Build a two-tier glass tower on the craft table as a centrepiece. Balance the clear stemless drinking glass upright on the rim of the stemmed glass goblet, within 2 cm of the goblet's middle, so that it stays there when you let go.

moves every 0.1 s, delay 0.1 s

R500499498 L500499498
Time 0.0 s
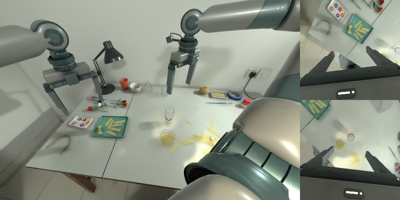C540 R534580368500600500578500562128e612505333 L430586340500600500579500562128e379529272

R500501502
R500504509501501500500
R499510522503503501500
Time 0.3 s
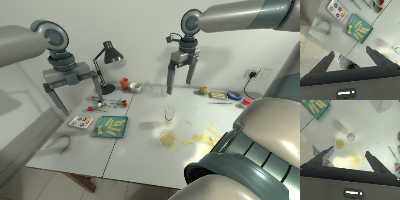C541 R537580363500600500579500562128e614505329 L432585336500600500579500562128e381529268

R498516536504505502500
R498522549506508503500
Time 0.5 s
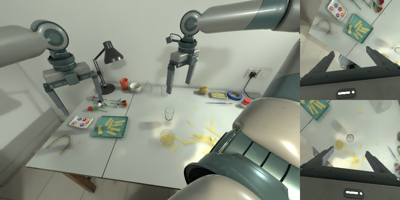C541 R537581366500600501579500561128e614505330 L432585336500600500579500562128e381529268

R498526559508510503500
R498529564510512504500
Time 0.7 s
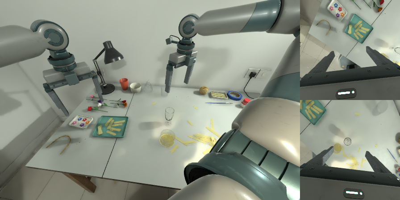C541 R536585374498600503581500558128e612507333 L432585336500600500579500562128e381529268

R497530566512514505500
R498531567513515505500
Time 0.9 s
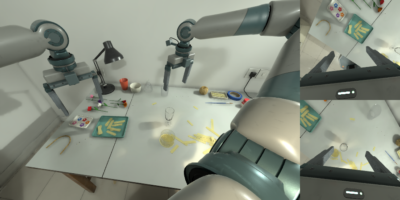C540 R534590388497600508585499553128e608508340 L430586340500600500579500562128e379529272

R498531567514515505500
R498532567514515505500
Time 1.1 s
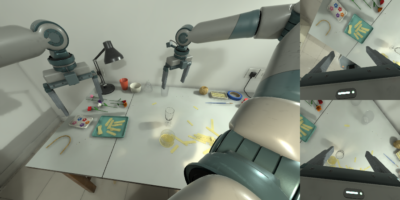C540 R533595399495599514589498546128e606510343 L430586339500600500579500562128e379529272

R497533566514515505500
R497534565513515505500
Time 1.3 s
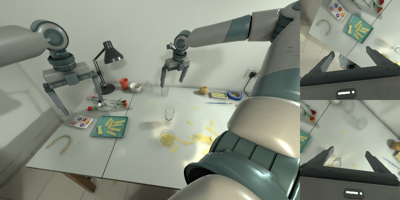C540 R533600410494597522593497538128e603512346 L430586339500600500579500562128e379529272

R497535564513514505500
R497536562511513505500
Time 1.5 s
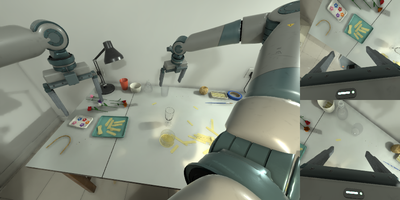C540 R532606420494596529596497529128e599514350 L430586339500600500579500562128e379529272

R497538560510511504500
R497539553508508503500
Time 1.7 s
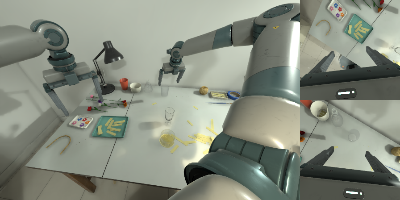C540 R532612431494594535598498522128e595516354 L430586339500600500579500562128e379529272

R497537544506505502500
R498532533
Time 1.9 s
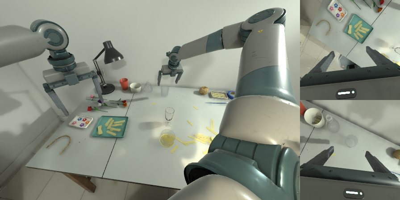C540 R532619440494592539599499517128e589519359 L430586339500600500579500562128e379529272

R498524522
R498515512
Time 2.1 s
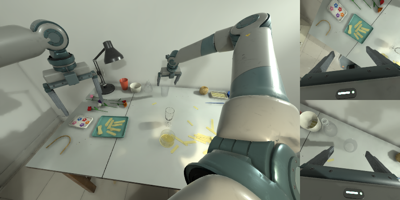C540 R532625446495591541599499514128e585522362 L430586339500600500579500562128e379529272

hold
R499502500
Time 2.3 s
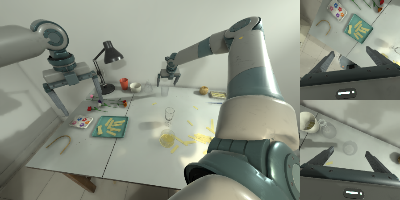C540 R531628449495591541599499514128e582524364 L430586339500600500579500562128e379529272

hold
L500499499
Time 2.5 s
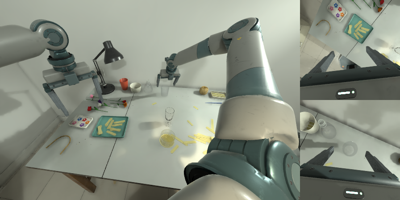C540 R531629450494591542599500514128e582524364 L430586339500600500579500562128e379529272

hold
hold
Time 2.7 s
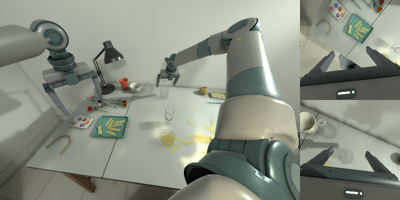C540 R531629450494591542599500514128e582525364 L430586339500600500579500562128e379529272

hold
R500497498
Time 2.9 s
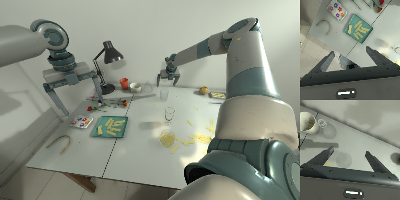C540 R531629450494591542599500514128e582525364 L430586339500600500579500562128e379529272

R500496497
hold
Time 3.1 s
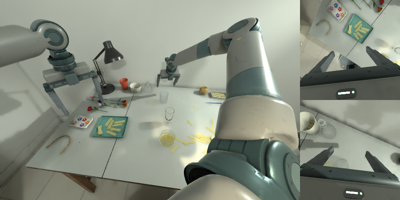C540 R531629450494591542599500514128e582525364 L430586339500600500579500562128e379529272

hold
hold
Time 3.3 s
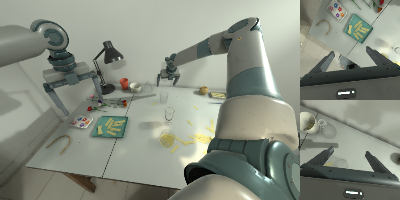C540 R531629449494591542599500514128e582524364 L430586339500600500579500562128e379529272

R499503495
R497508491
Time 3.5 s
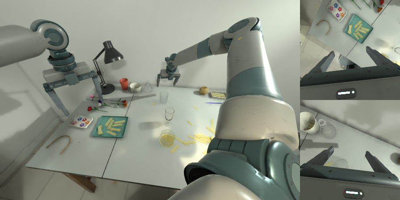C540 R531629449494591542599500514128e582524364 L430586339500600500579500562128e379529272

R495517484
R493524478
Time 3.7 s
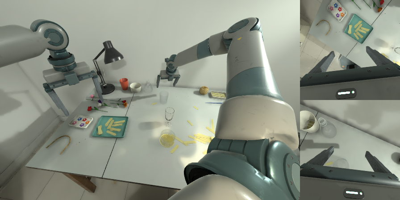C540 R531631448494591542599500514128e582524364 L430586339500600500579500562128e379529272

R491530473
R490533471500500501500
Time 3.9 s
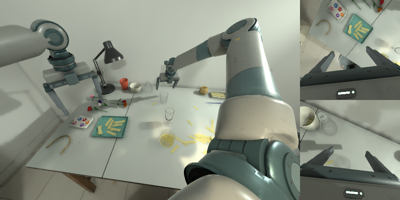C540 R529635445494591542599500514128e582525364 L430586339500600500579500562128e379529272

R491531473
R492526476
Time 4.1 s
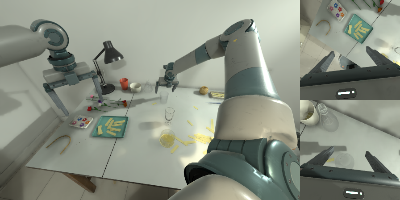C540 R528640440494591542599500514128e581526365 L430586339500600500579500562128e379529272

R494520481
R495513486
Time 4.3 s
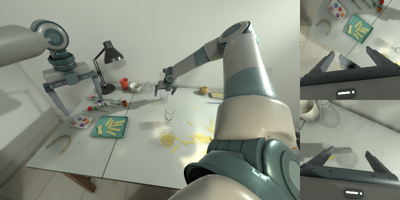C540 R527645437494591542599500514128e580527366 L430586339500600500579500562128e379529272

R497507491
hold
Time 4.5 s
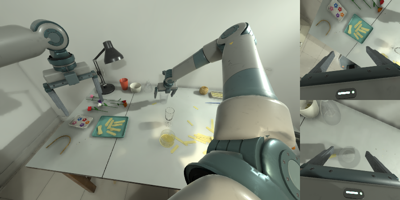C540 R526647435494591542599500514128e579528366 L430586339500600500579500562128e379529272

hold
hold
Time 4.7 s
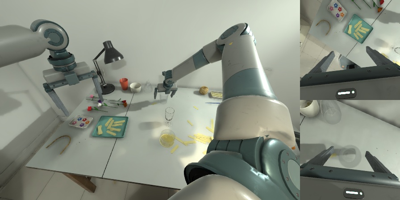C540 R526648434494591542599500514128e579529366 L430586339500600500579500562128e379529272

hold
R500498499500500500460
R500498499500500500460
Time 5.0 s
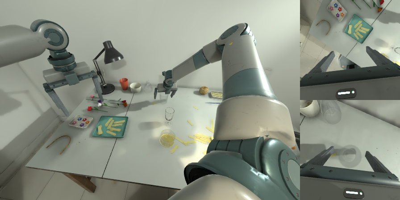C540 R526648434494591542599500514128e579529367 L430586339500600500579500562128e379529272

R500498499500500500460
R500499499500500500476
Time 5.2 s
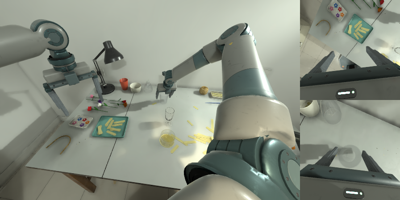C540 R526648434494591542599500514088e579529367 L430586339500600500579500562128e379529272

hold
R500499498
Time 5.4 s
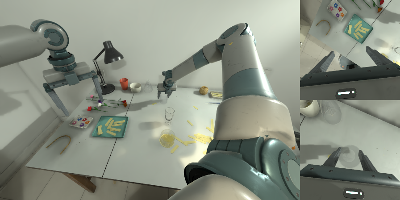C540 R526648434493591542599501514071e579529367 L430586339500600500579500562128e379529272

hold
hold
R500495498500500500490
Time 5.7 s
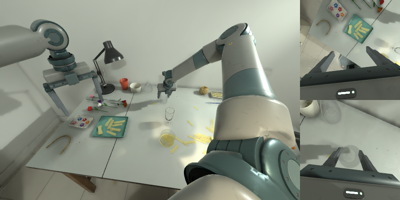C540 R526648434494591542599500514071e579529367 L430586340500600500579500562128e379529272

R500489498
R500476498
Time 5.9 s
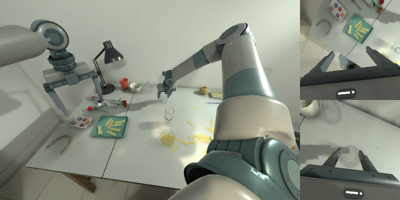C540 R526648434494591541599500514070e579529366 L430586339500600500579500562128e379529272

R500461497
R500447493
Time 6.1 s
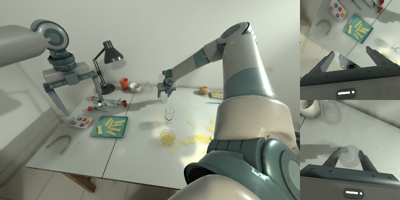C540 R526645434493591542599500514070e580527366 L430586339500600500579500562128e379529272

R500438489
R500434483
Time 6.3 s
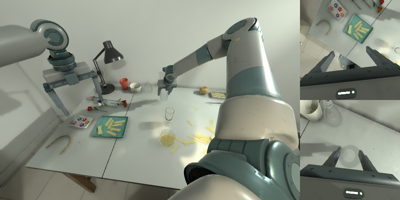C540 R526638434493591542599501514070e583523363 L430586339500600500579500562128e379529272

R501434477
R502439468
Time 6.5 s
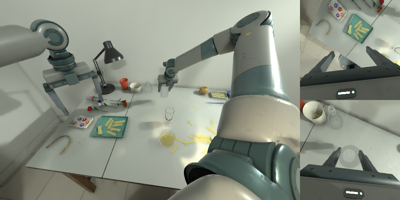C540 R526628432493591542599501515070e587519360 L430586339500600500579500562128e379529272

R502445457e523473473
R503456447
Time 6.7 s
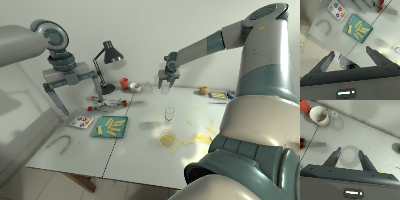C540 R526618428493591542599501515070e591514356 L430586339500600500579500562128e379529272

R503468439
R503481433
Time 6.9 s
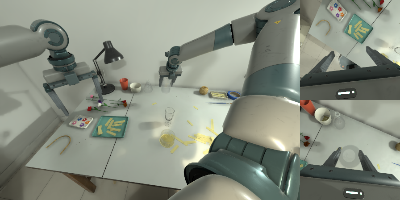C540 R526610420493591542599501515070e595510351 L430586339500600500579500562128e379529272

R504491430
R504498430
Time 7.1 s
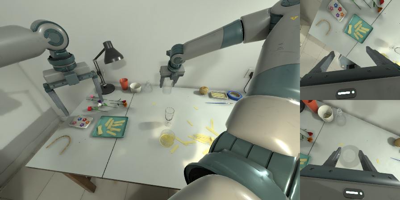C540 R527606410493590542599501514070e600508346 L430586340500600500579500562128e379529272

R503503433
R503507440
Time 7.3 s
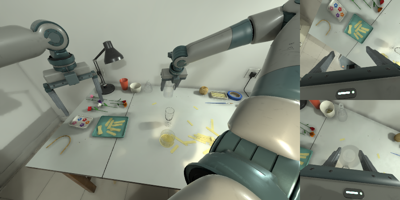C540 R527605399493590542599501514070e604507343 L430586340500600500579500562128e379529272

R502512449
R502514462
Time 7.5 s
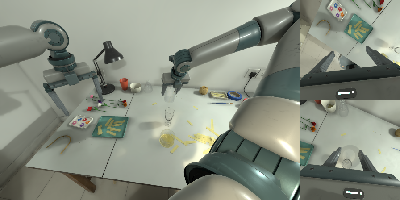C540 R528606389493590542599500514070e606508341 L430586340500600500579500562128e379529272

R501515476
R500511487
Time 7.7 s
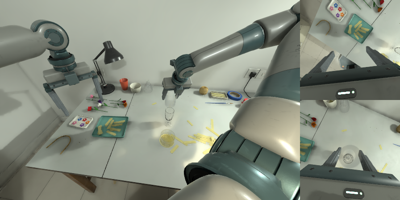C541 R530609378494591542599500514070e609509337 L432586336500600500579500562128e381529269

R500506493
hold
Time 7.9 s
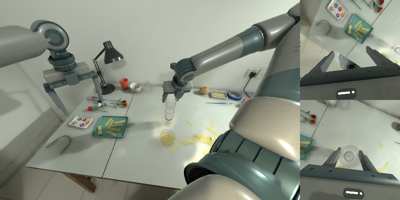C541 R531611376494591542599500514070e609510338 L432586336500600500579500562128e381529268

hold
hold
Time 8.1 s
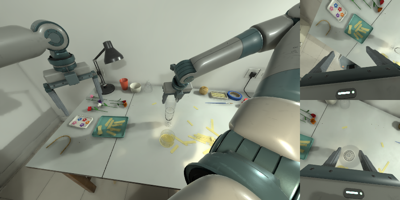C540 R528612379494591541599500514070e607511342 L430586340500600500579500562128e379529272

hold
R500499499
R500501499
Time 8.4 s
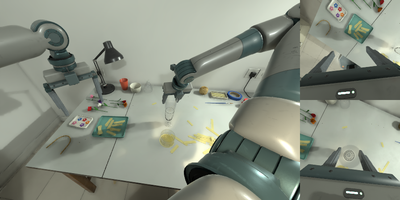C540 R528612379494591541599500514070e607511342 L430586340500600500579500562128e379529272

R500503499
R500505499
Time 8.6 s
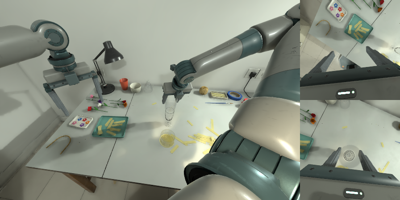C540 R528613379494591541599500514070e607511343 L430586340500600500579500562128e379529272

R500505499
R500506498
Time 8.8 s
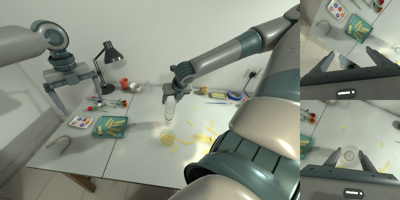C540 R528614379494591541599500514070e607512343 L430586340500600500579500562128e379529272

R500505498
R500505498
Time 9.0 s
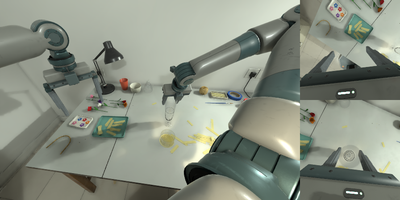C540 R528615379494591541599500514070e607512344 L430586340500600500579500562128e379529272

R500504498
R500503499
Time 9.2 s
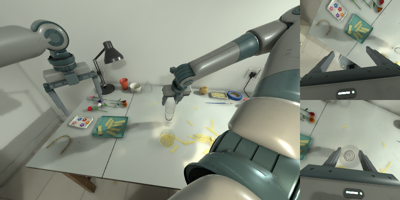C540 R528616379494591541599500514070e607513344 L430586340500600500579500562128e379529272

R500502499
R500501499
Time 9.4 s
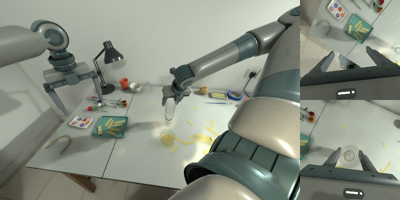C540 R528617379494591542599500514070e607514345 L430586340500600500579500562128e379529272

R500498498
hold
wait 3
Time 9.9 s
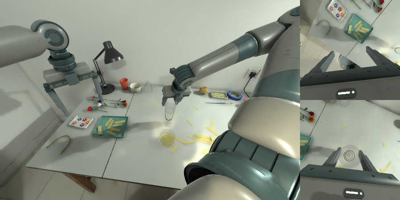C540 R528617379494591541599500514070e607514345 L430586340500600500579500562128e379529272

hold
R500499499501500500540
R500499499501500500540
R500499498500500500540
